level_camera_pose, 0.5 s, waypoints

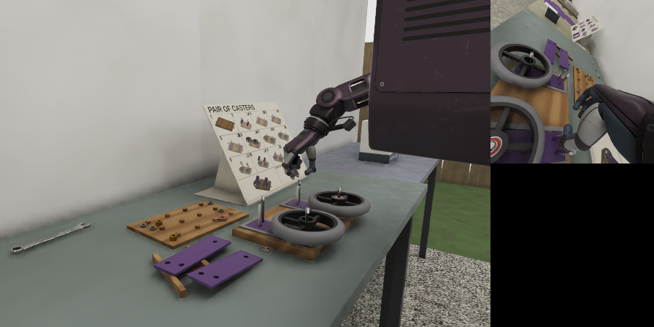R 135 204 809, 0 100 0, -90 0 -44, 18, tips 14 18 90, 14 61 92, 5 36 63, -8 34 55, -18 33 50. Base. Camera 307, 0 21 98, 100 -1 0
R534551452500600500410500456018t500500500i500500500m500500500r500500500l500500500 B500500500

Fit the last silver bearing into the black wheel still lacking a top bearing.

R534551453500600499410500456017r500500499 B487430609
